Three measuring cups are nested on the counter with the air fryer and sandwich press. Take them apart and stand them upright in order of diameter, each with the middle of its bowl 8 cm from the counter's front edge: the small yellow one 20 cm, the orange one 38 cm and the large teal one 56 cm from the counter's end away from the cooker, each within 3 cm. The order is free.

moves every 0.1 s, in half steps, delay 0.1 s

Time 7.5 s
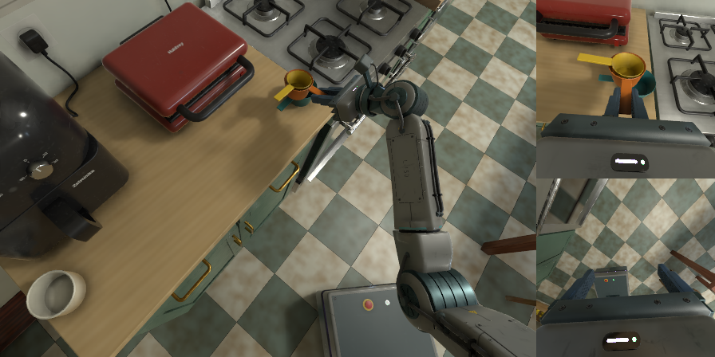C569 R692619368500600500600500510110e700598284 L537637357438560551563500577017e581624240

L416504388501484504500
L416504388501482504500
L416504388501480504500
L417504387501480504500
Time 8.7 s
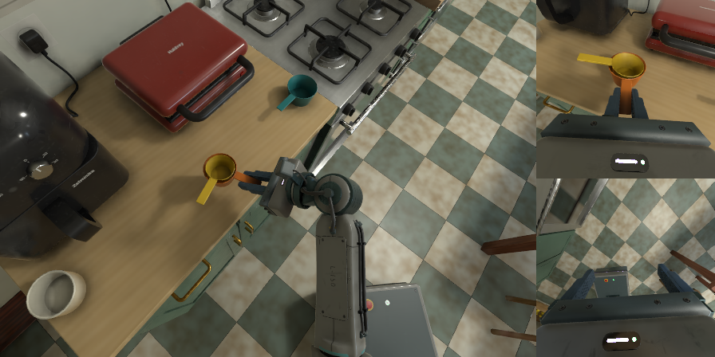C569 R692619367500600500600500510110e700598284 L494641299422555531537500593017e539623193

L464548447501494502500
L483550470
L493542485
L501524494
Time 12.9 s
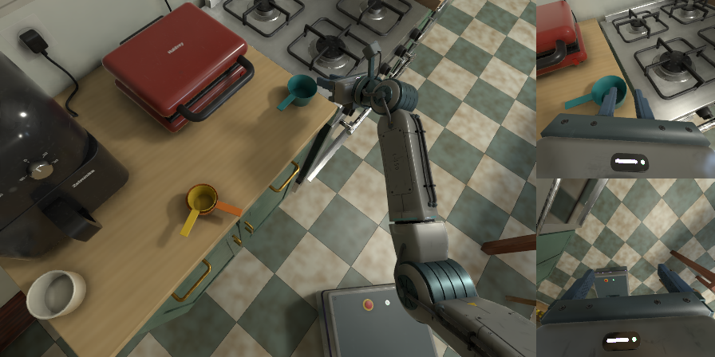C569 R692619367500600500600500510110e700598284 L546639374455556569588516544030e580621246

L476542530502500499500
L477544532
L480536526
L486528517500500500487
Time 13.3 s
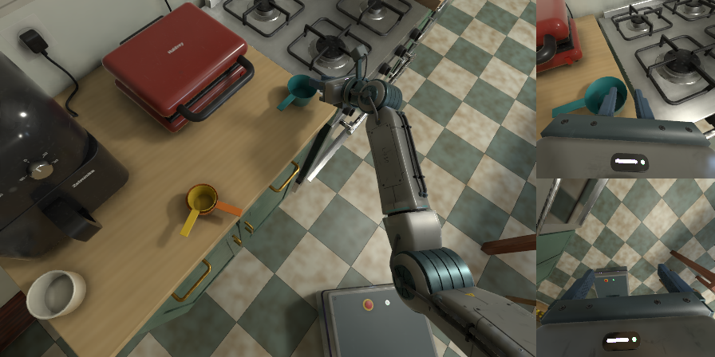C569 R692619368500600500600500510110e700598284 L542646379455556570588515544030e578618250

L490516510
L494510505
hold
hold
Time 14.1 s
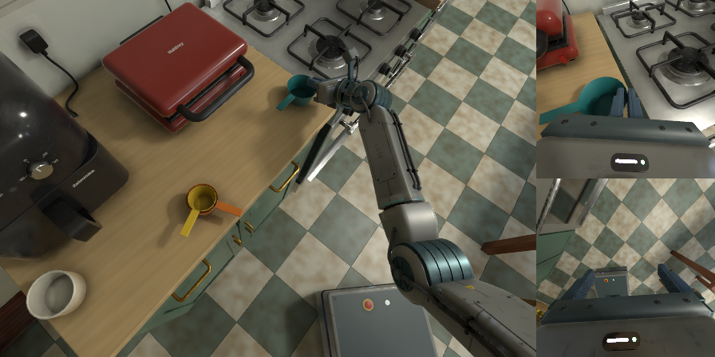C569 R692619368500600500600500510110e700598284 L540650382455556570588515544006e577615253

hold
L500496497
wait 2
L500484497
L498470494
L494460487
L489462480
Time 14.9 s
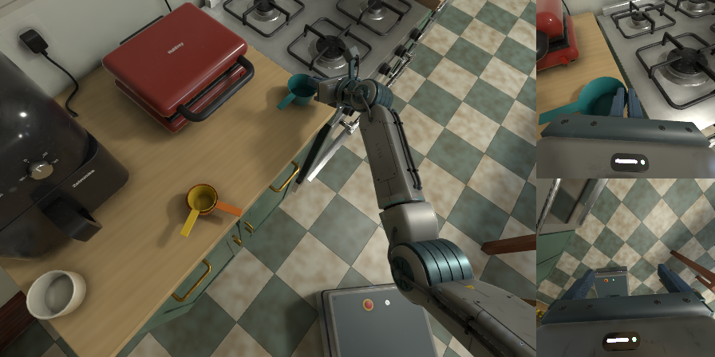C569 R692619368500600500600500510110e700598284 L540649382455556569588515544006e577615253

L490474482
hold
hold
hold
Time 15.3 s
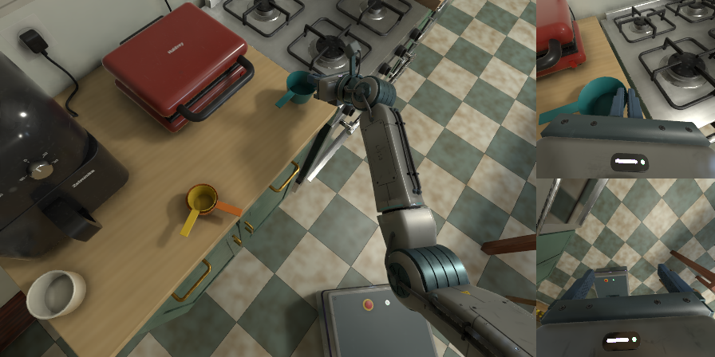C569 R692619367500600500600500510110e700598284 L539644379455556570588515544006e575617251

L485494476
L469494453500498500500
L448494424500496500500
L437494407500494500500
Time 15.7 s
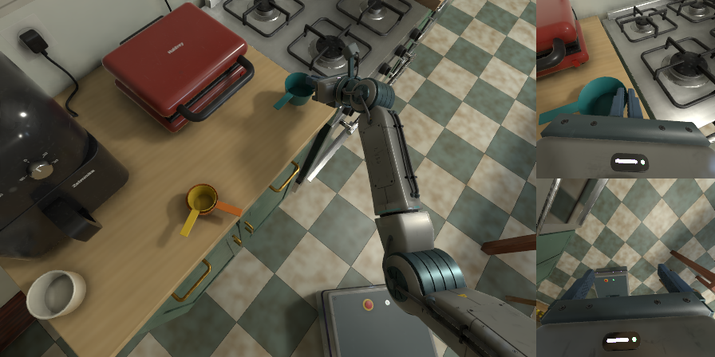C569 R692619368500600500600500510110e700598284 L537644376455556569588515544006e574619248

L429494398500492500500
L428494396500490500500
L428494396500490500500
L429494398500490500500
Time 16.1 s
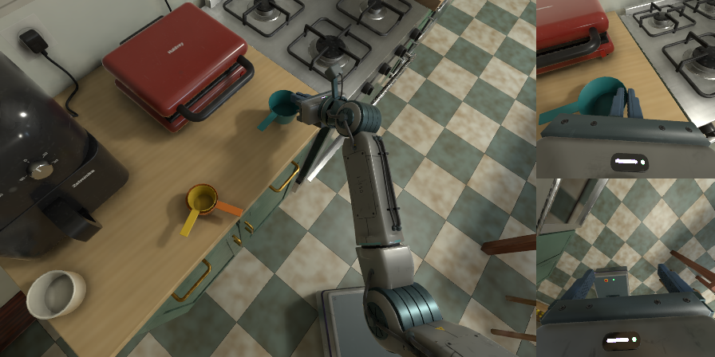C569 R692619367500600500600500510110e700598284 L524643358452557567586515549006e562625230

L433498402500490500500
L439502410501492502500
L452514426
L463524442500496500500
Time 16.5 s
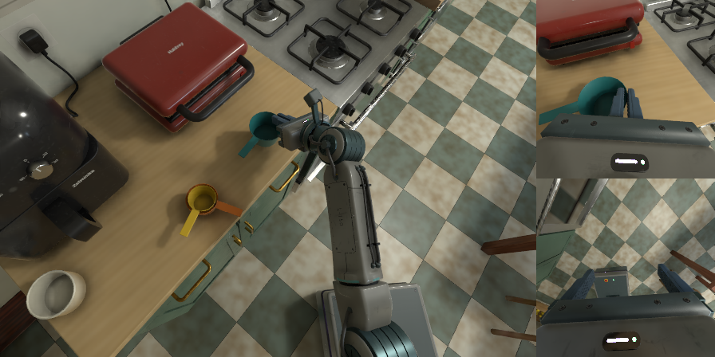C569 R692619368500600500600500510110e700598284 L513643343449557565584515553006e553626218

L478530464
L489530480
L496522493
L500510497500500500517
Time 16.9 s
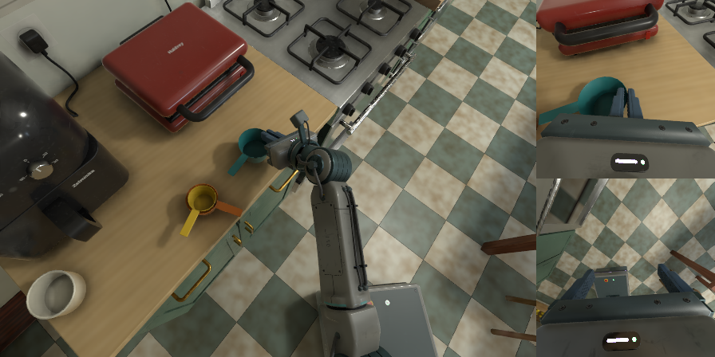C569 R692619367500600500600500510110e700598284 L508648335448557564583515554006e548626211

hold
hold
hold
hold
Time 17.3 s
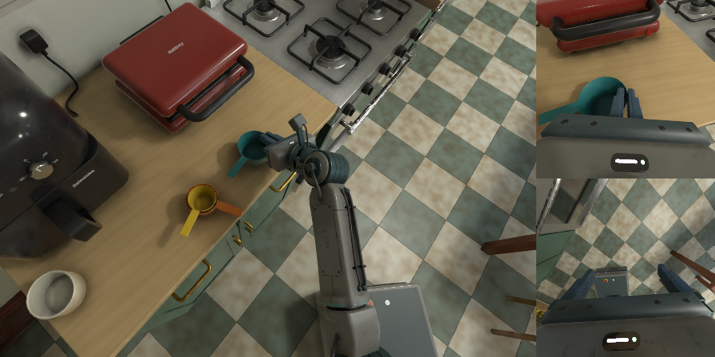C569 R692619368500600500600500510110e700598284 L508650335448557564583515554006e549626210

hold
L502498499
hold
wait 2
L511470491507504505522
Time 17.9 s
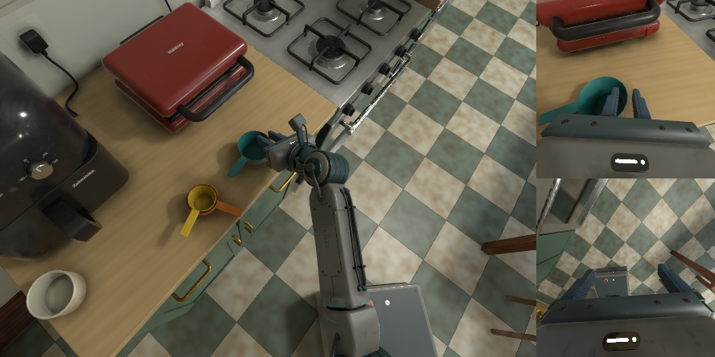C569 R692619368500600500600500510110e700598284 L508650335448557564583515554023e549626210

L516446482514510507500
L512428467520518512500
L498430453525526515500
L475448438525534515500
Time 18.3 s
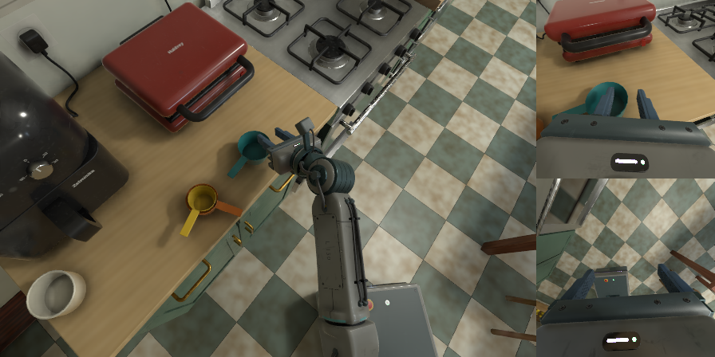C569 R692619368500600500600500510110e700598284 L510642332450549571585514550045e546626205

L455470426521540516500
L441486419515544516500
L437494417509546514500
L437496417502548512500
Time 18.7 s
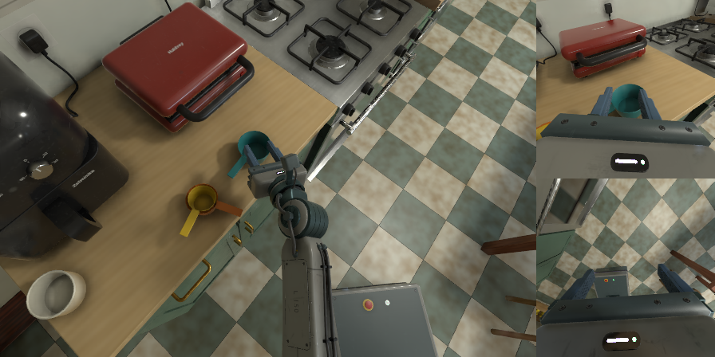C569 R692619367500600500600500510110e700598284 L502637320465535587593518531045e528615184

L437498414496548508500
L438498411491548505500
L435500408487548500500
L433500402482546494500
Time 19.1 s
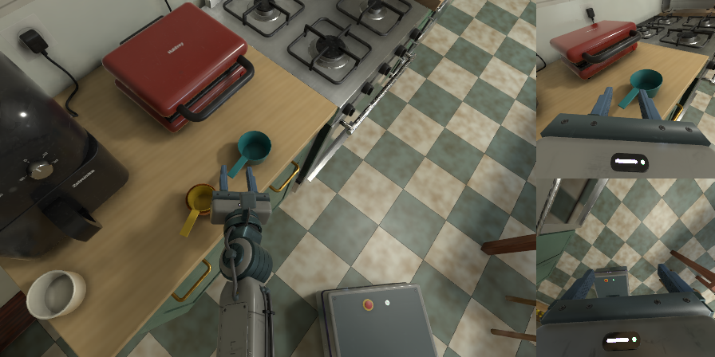C569 R692619367500600500600500510110e700598284 L490638305489537592597523502045e506589170

L431500397481542487500
L428498393484534480500
L428496393487526472500
L430494402492516471500
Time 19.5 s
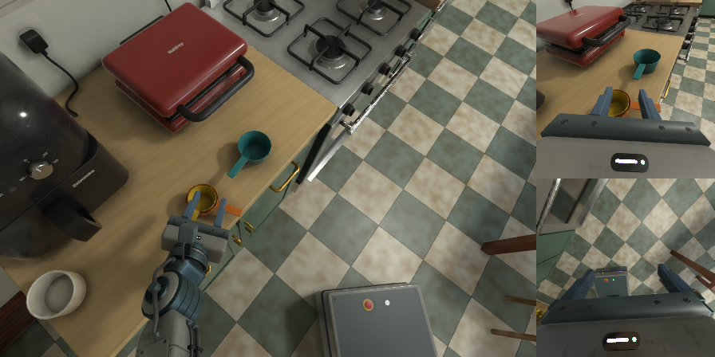C569 R692619368500600500600500510110e700598284 L476639286517546587596511475045e491556172

L439494413494510477500
L454496432488508489500
L469498450484508500500
L484498471487506506500
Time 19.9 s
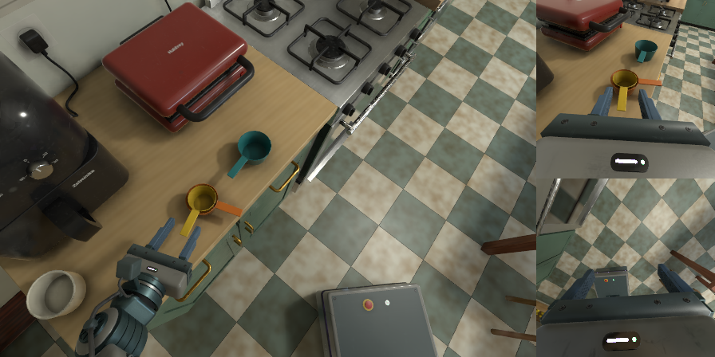C569 R692619367500600500600500510110e700598284 L467639275526548584595500470045e489549174

hold
L503496495497502503500
hold
L503494495
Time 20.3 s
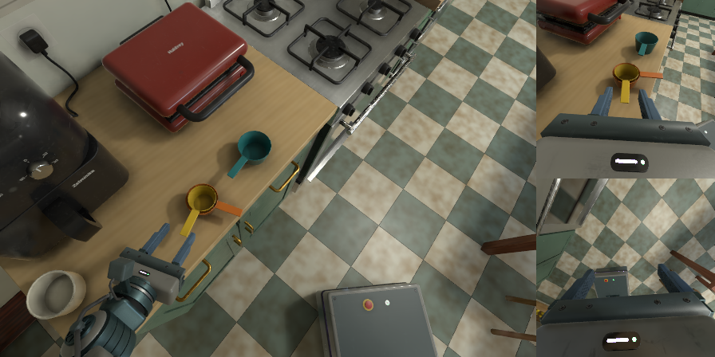C569 R692619368500600500600500510110e700598284 L466640273527553581595501468045e488543178

hold
hold
L508506506
L512520518502500499500
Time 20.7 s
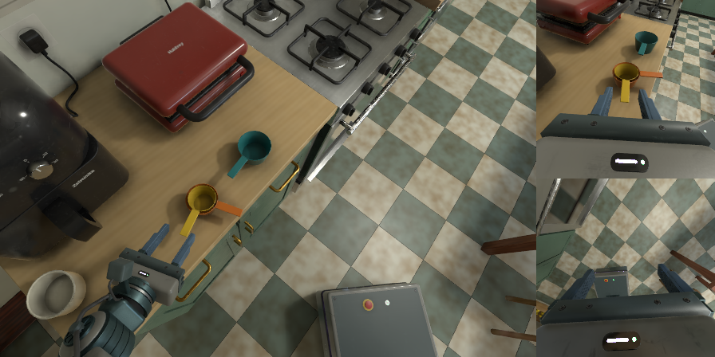C569 R692619367500600500600500510110e700598284 L465640272527553580595501468045e488544178

L514532527502500499500
L514540533
L514538533
L513532528
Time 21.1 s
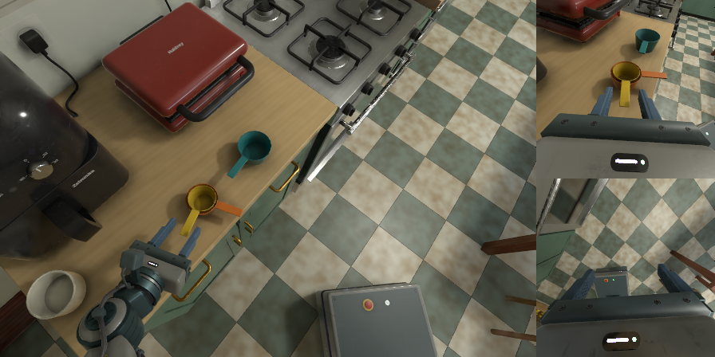C569 R692619367500600500600500510110e700598284 L467646277528552581595500467045e493562171

L512522521500502500487
L509514511
L508506504500500500500
hold
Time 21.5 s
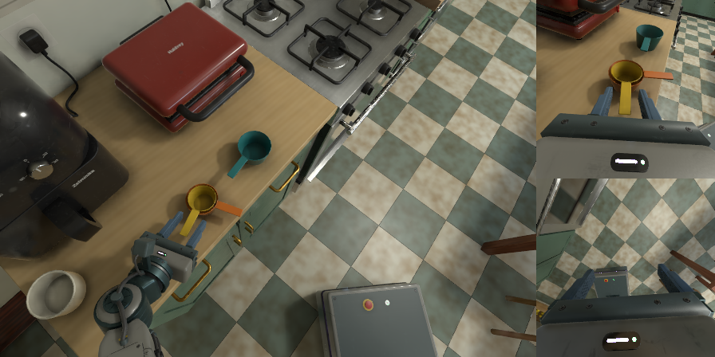C569 R692619368500600500600500510110e700598284 L469650281529552581594500467041e497574172

hold
hold
L502496499500500500468
hold
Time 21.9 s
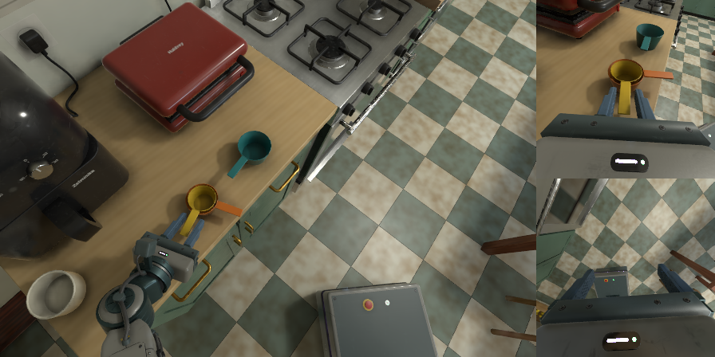C569 R692619367500600500600500510110e700598284 L469650281528552581594500467018e497575172

hold
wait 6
L505496496
hold
hold
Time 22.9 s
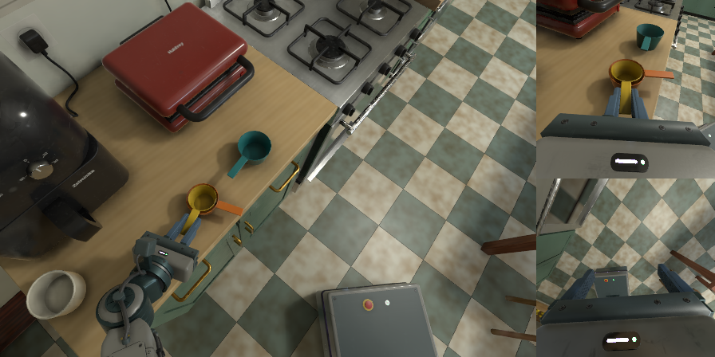C569 R692619368500600500600500510110e700598284 L469650281528552581594500467017e497575172

hold
L500470497
L499448496
L495430488
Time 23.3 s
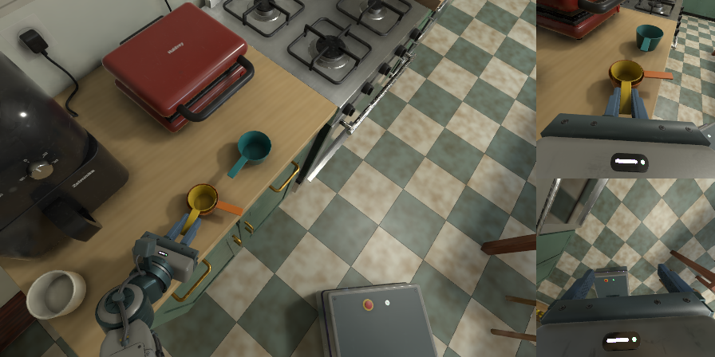C569 R692619368500600500600500510110e700598284 L469649281528552581595500467017e497574172

L492432481
L493450482
hold
hold
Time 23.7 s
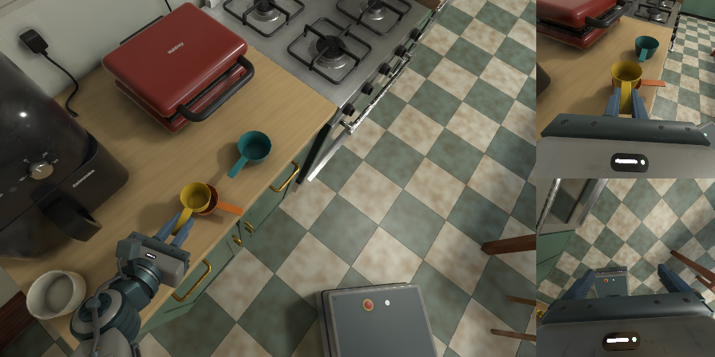C569 R692619367500600500600500510110e700598284 L467639279528552580594500467017e490554174

hold
hold
hold
hold
L503492495
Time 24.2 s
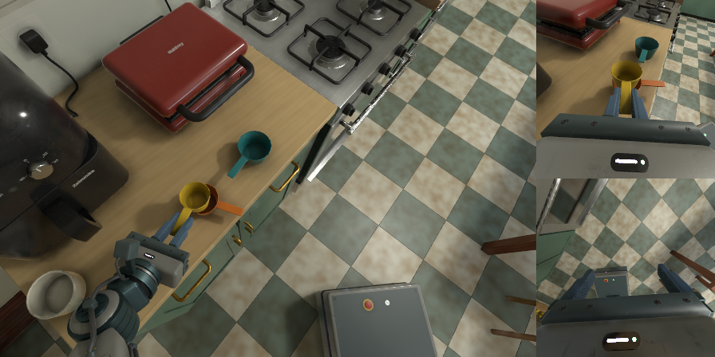C569 R692619368500600500600500510110e700598284 L467639279528552580594500467017e490554174

L505492493
hold
hold
hold
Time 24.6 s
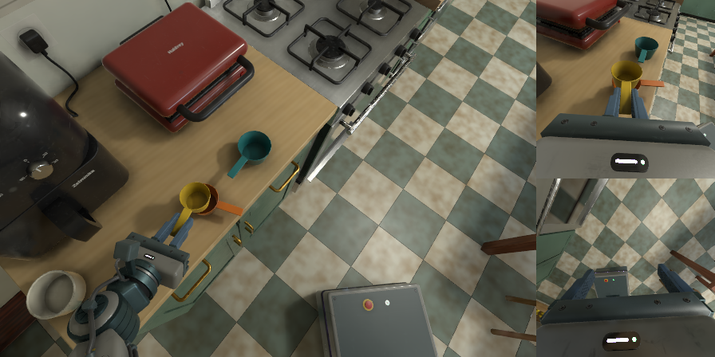C569 R692619368500600500600500510110e700598284 L467639279528552581594500467017e490553174

hold
L487496475
L468500451503498500500
L446504425504494499500
L435506408507490499500
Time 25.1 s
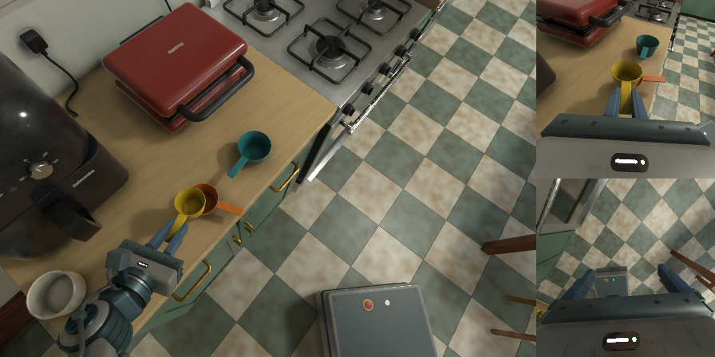C569 R692619368500600500600500510110e700598284 L464639274528552581595500468017e489551175

L428506399509488498500
L425508399510486500500
L429514403509486498500
L437524414507488499500
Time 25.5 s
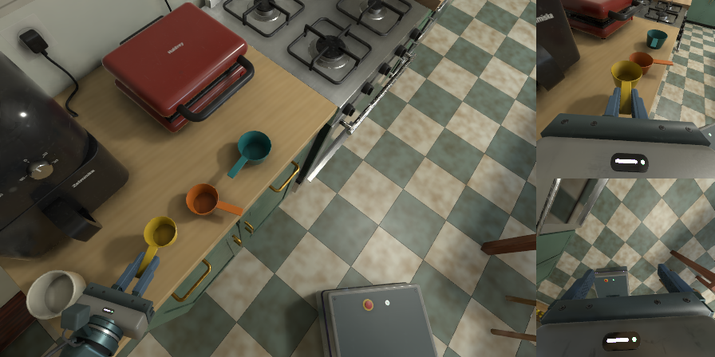C569 R692619367500600500600500510110e700598284 L451641258522547585597500474017e490551171

L454538434506492501500
L472548456504494499500
L485548476
L495540488
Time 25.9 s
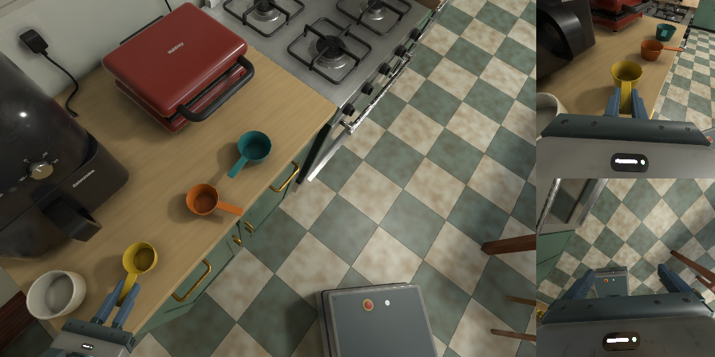C569 R692619367500600500600500510110e700598284 L442649247519544588598500479017e496569166

L502524496
L503510497498500501521
hold
L503496497
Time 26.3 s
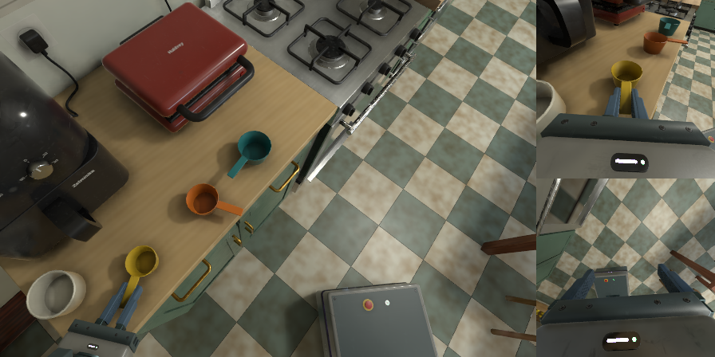C569 R692619368500600500600500510110e700598284 L442653246518545588598500479017e498574167

hold
hold
hold
hold
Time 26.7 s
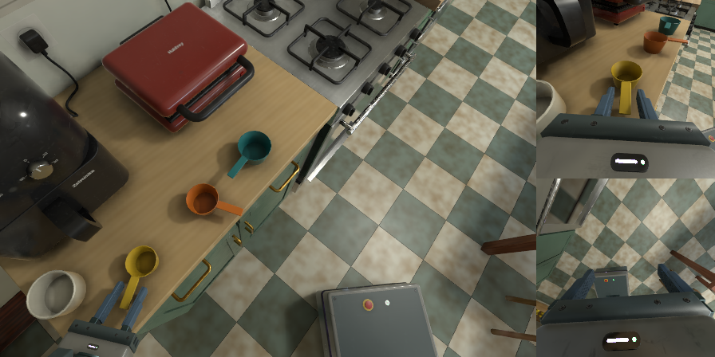C569 R692619368500600500600500510110e700598284 L442653246518545588598500479038e498574167

hold
L503496497
L502494496
L500478487
L498460476500500500540
L496442464500500500540
L496432457500500500540
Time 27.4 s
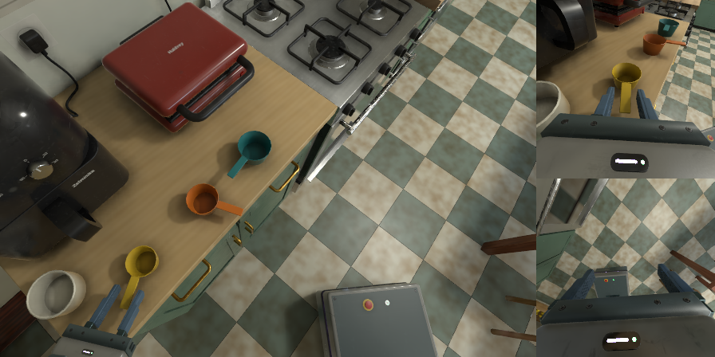C569 R692619368500600500600500510110e700598284 L441650244518545588598500480038e497570166

L495434460500500500540
L498442466500500500540
L501462479503500500540
hold
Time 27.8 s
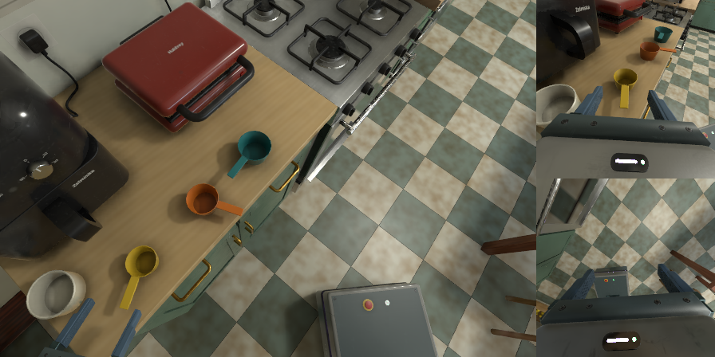C569 R692619367500600500600500510110e700598284 L440640238518545587598500480078e491553166

hold
L503494497500500500500
hold
hold
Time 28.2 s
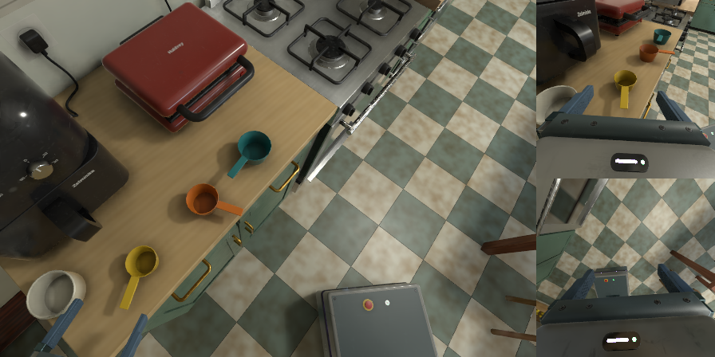C569 R692619368500600500600500510110e700598284 L440639237518544588598500480110e491549167

hold
hold
hold
L504496499
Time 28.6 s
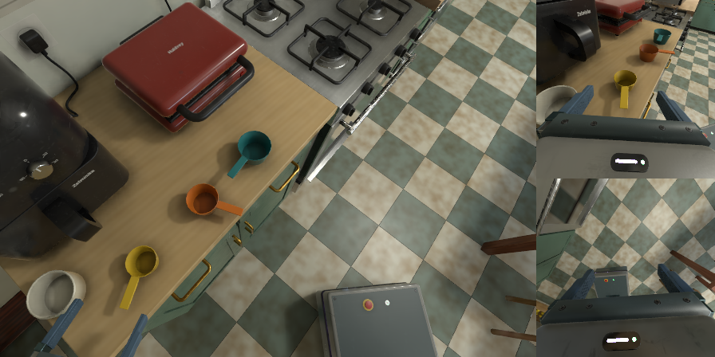C569 R692619368500600500600500510110e700598284 L440639237518544588598500480110e490549168

hold
L504496499
hold
hold
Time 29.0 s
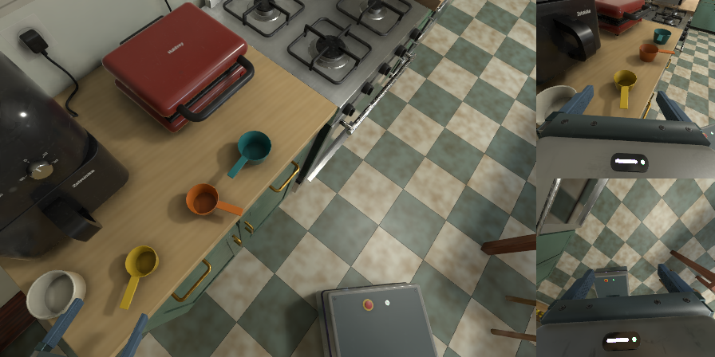C569 R692619367500600500600500510110e700598284 L440639237518544588598500480110e490549167

done
